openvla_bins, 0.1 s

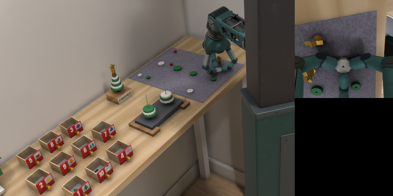R 261 -100 1398, 17 82 55, 15 53 -83, 25, tips 0 -22 136, 17 10 136, -17 10 136. Base. Camera 1592, -17 -81 -55

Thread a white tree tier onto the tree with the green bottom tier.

126 123 124 128 128 128 17 128 128 128 128 128 128 128 128 128 128 128 128
